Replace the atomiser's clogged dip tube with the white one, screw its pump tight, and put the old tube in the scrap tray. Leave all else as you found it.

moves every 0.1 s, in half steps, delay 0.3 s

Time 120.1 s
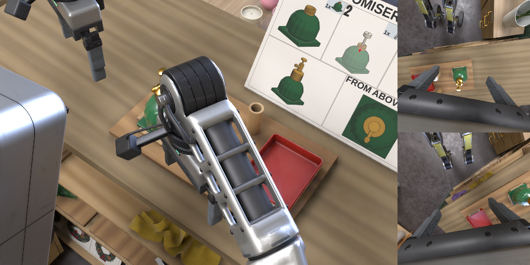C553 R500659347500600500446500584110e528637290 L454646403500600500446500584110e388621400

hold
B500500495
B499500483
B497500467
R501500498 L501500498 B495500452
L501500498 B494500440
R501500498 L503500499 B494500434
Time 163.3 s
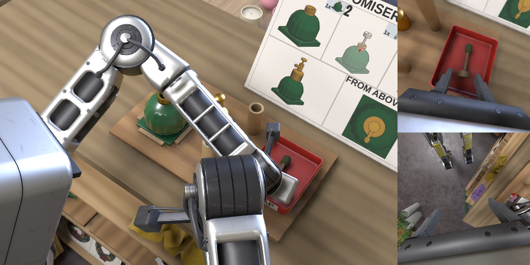C553 R509659315500600500483500599110e513637251 L540713384527585545586500449050e474639402

L496484502495500504500
L492464502487500509500
L483436504478500512500
L474418507470500517500e453492529
L462412511464500520500e449500532
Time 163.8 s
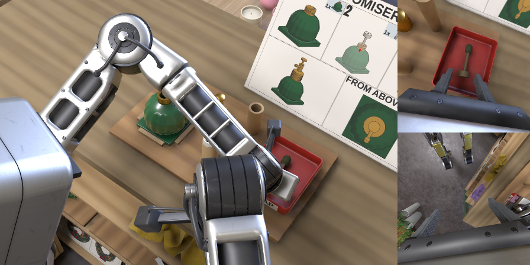C553 R509659315500600500483500599110e513637250 L538708384523589539586500449050e472638403

L448422519466500521500e446504532
L430446529469500519500
L416470539474500515500
L415492545481500512500
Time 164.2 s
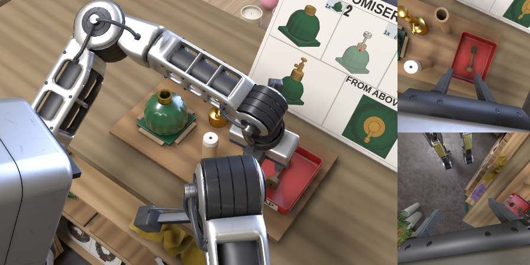C553 R509659315500600500483500599110e513637251 L531691387511598519586500449050e461637410

L421504542486500510500
L440508531490500508500
L461506520494500506500
L482504510
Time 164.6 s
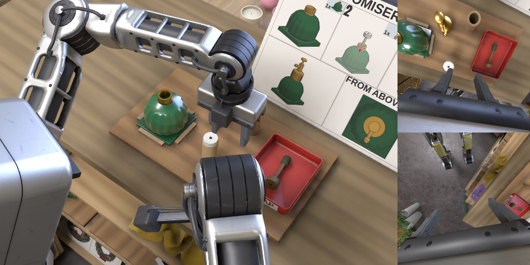C553 R509659315500600500483500599110e513637251 L511688397502600501586499449050e445643419

L495502504
hold
hold
hold
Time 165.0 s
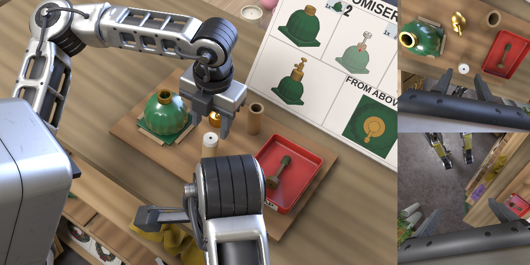C553 R509659315500600500483500599110e513637251 L508689399500600500586500449050e441646422

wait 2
L500514500
L502528501
L502534501e500518507
L500532500
L499526502
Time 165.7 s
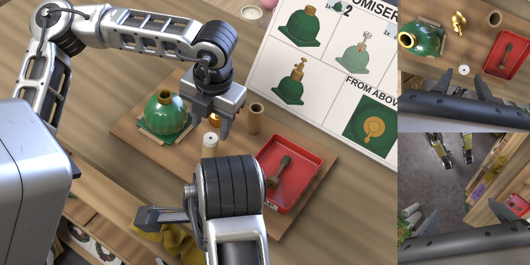C553 R509659315500600500483500599110e513637251 L508692399500600500586500449050e441647422

L500518500
L500510500
hold
hold
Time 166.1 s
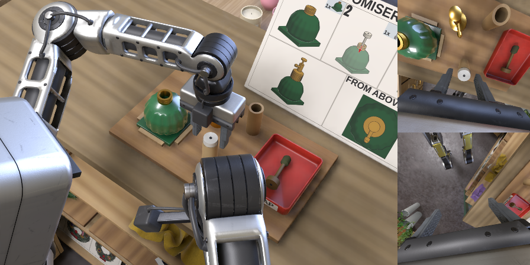C553 R509659315500600500483500599110e513637251 L508697399500600500586500449050e440650423

L500500500500500500460
L500500500500500500460
L500500500500500500460
L500498500500500500490
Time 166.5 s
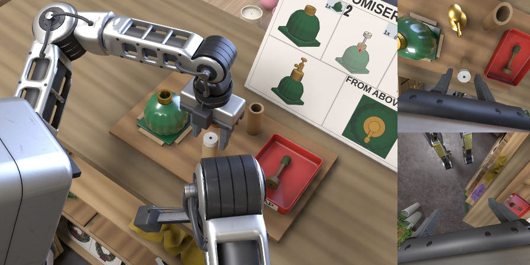C553 R509659315500600500483500599110e513637250 L508698399500600500586500449047e440650423

L500498500500500500490
L500500500500500500490
hold
hold
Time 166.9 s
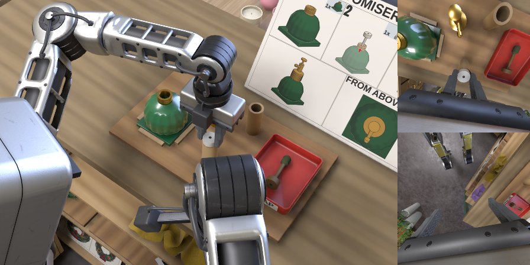C553 R509659315500600500483500599110e513637250 L508698399500600500586500449027e440650423

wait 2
L500482500500496500500
L500460500500494500500
L500436500500492500500
L500420500500492500500
L499412502500490500500e509470486
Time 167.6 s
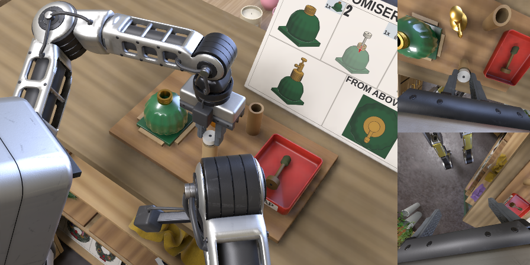C553 R509659315500600500483500599110e513637251 L508694399500600500587500451027e440648422

L493416507500488500500e501466484
L472436530500482500500e473470490
L450460553502478501500e448486500
L436484571500476500500e434506508
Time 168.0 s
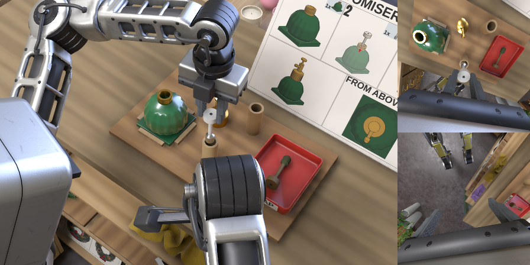C553 R509659315500600500483500599110e513637251 L507675400500600500591500458027e441641419

L430502577500476500500e431522511
L431508575501478503500e437528510
L437508569501480503500e451526507
L454504551502486501500e463518503
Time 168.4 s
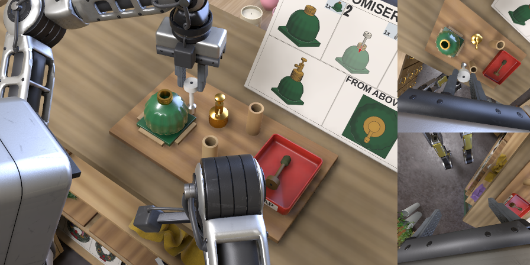C553 R509659315500600500483500599110e513637251 L495670414501600499597499475027e428642421

L470504533502492501500e474510500
L486502515502496501500e487500499
hold
L500500500
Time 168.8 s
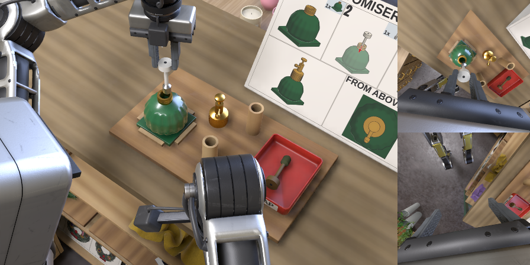C553 R509659315500600500483500599110e513637251 L484672426500600500599500486027e419647422

hold
hold
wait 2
L501512498e496502500
L501526498e494500498
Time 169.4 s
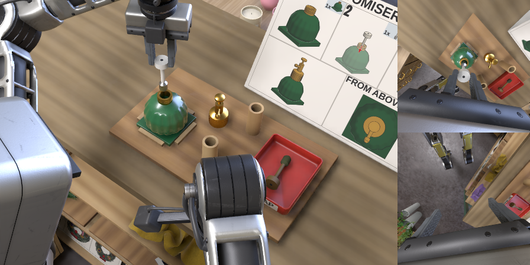C553 R509659315500600500483500599110e513637250 L484672426500600500599500486027e418646422

L501536498e487504499
L500544500e486508500
L500556500e484508499
L500564500e483502497
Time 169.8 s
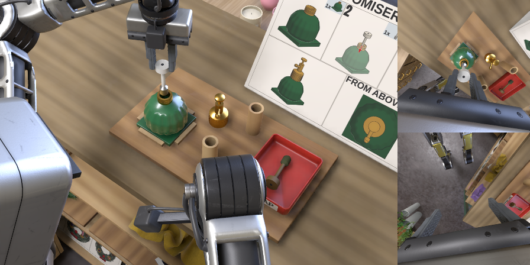C553 R509659315500600500483500599110e513637251 L484676426500600500599500486027e417647422

L500554500e487494494
L500538500e492496497
L500524500
L500516500500500500535
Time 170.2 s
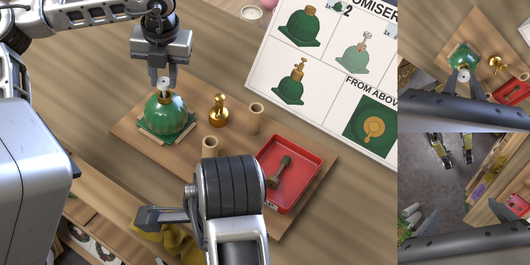C553 R509659315500600500483500599110e513637251 L484689426500600500599500486027e413647421

L500508500
hold
hold
hold
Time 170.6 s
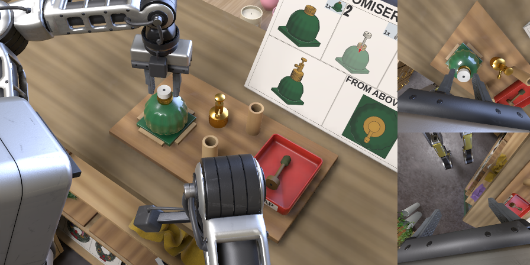C553 R509659315500600500483500599110e513637251 L484693426500600500599500486062e413648421

hold
L500486500
L504472500500496500500
L526466504500482500500
L553470505500466500500
L577486506500452500500
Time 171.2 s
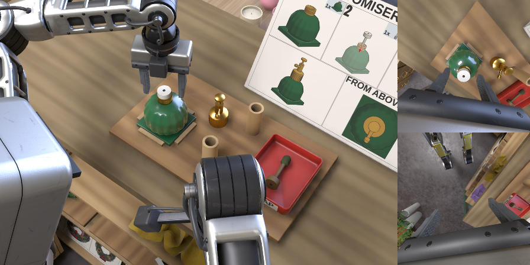C553 R509659315500600500483500599110e513637250 L484691426500600500599500486062e414647421

L588504506500444500500
L588512506501444498500
L581512506501450498500
L558508506501464498500
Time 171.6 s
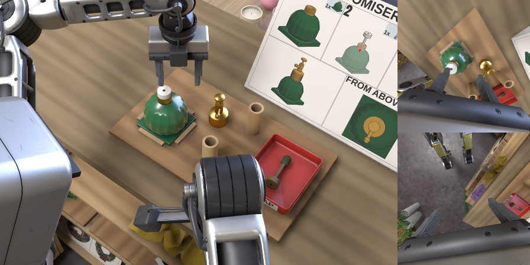C553 R509659315500600500483500599110e513637251 L499687427499600500598501520062e429635417

L536504504499478497500
L517502503499488497500
hold
hold
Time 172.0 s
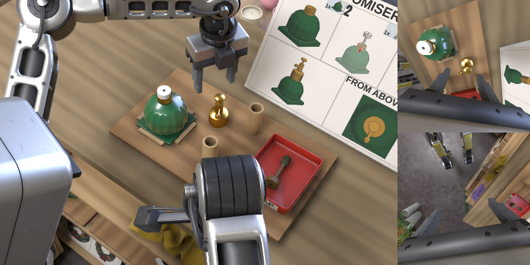C553 R510659315500600500483500599110e513637250 L512689428499600500589501545062e442631413

hold
hold
hold
hold
L500512500
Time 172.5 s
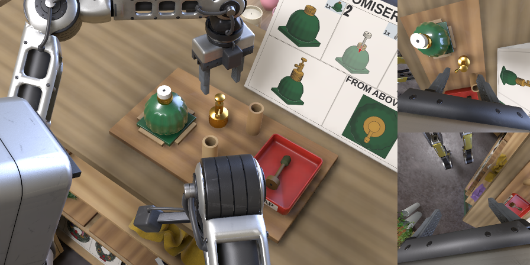C553 R509659315500600500483500599110e513637250 L513689428500600500587500548062e443631413

L500530500
L498554499
L498574499
L500580500
L500576500
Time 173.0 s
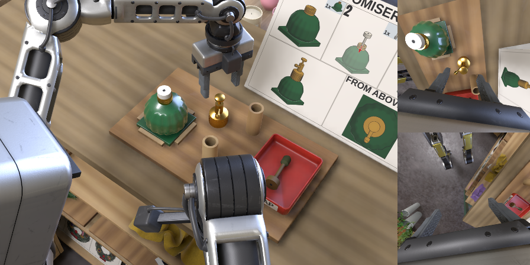C553 R509659315500600500483500599110e513637250 L513695428500600500588500548062e443633414

L500558500
L500540500e504520509
L500528500e501514506
L500522500e502508504
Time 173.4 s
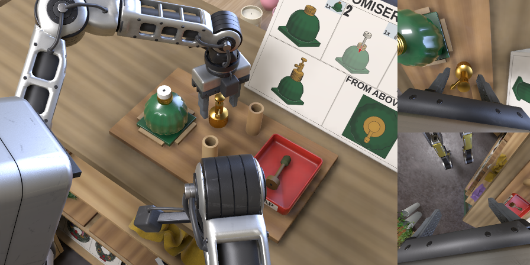C553 R509659315500600500483500599110e513637250 L513712428500600500588500548062e444637417

L500510500
hold
hold
L500498500500500500460
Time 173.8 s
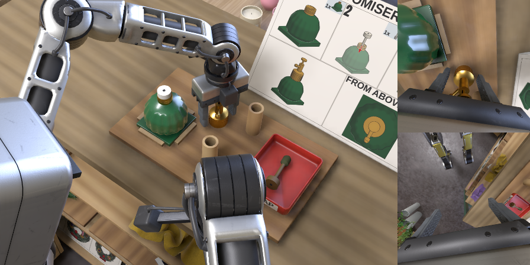C553 R509659315500600500483500599110e513637251 L513716428500600500588500548062e445639418

L500500500500500500460
L500500500500500500460
L500500500500500500490
L500500500500500500490
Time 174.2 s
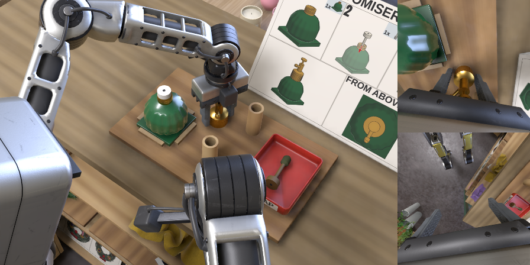C553 R509659315500600500483500599110e513637250 L513716428500600500587500548042e445639418

L500500500500500500490
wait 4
L500484500
L500462500
L500432500
L500410500
L496400500500502500500
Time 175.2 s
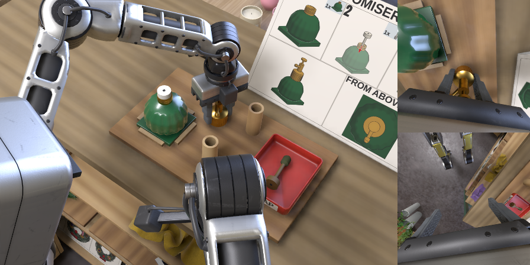C553 R509659315500600500483500599110e513637250 L513710428500600500588500548042e444638417

L487402499502504501500
L460418496500510500500
L432440495500516500500e431504508
L412468494499520502500e410526519
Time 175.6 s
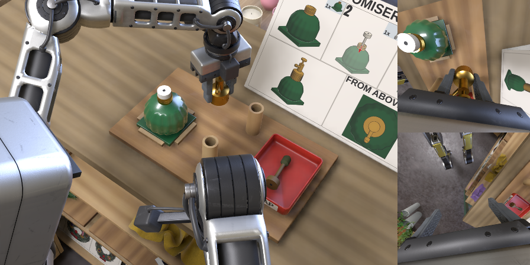C553 R509659315500600500483500599110e513637250 L511689428500600501589499546042e441631414

L403490493499522502500
L413506492501522503500
L429514493501518503500
L458520495499510502500
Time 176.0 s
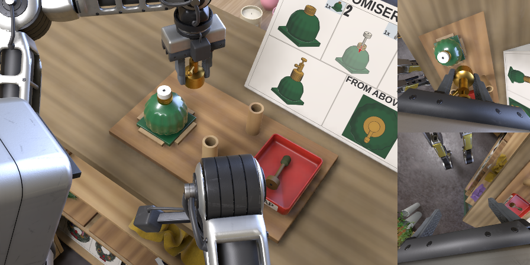C553 R509659315500600500483500599110e513637251 L494683427501600500594499534042e422636417

L485524498499504502500
L498518499
hold
hold
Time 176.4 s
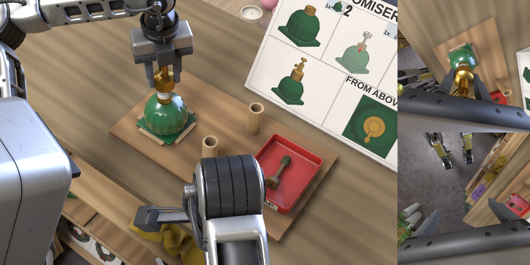C553 R509659315500600500483500599110e513637250 L484686426500600500597500526042e413643420

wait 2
L500502500
L499506502
L499510502
L500510500
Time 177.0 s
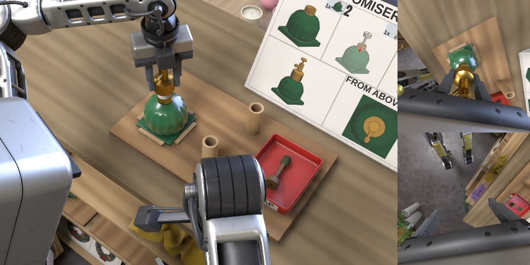C553 R509659315500600500483500599110e513637251 L484688426500600500597500526042e413644420

L501510498
L500510500
L500510500
L500510500
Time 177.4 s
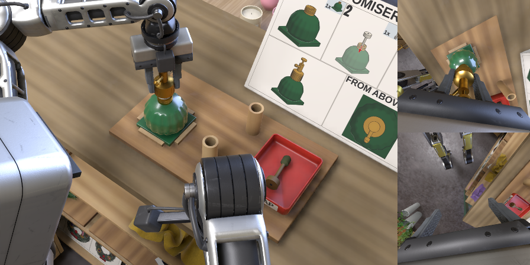C553 R509659315500600500483500599110e513637251 L484690426500600500597500526042e413645420

L500510500
L500510500
L500508500
hold
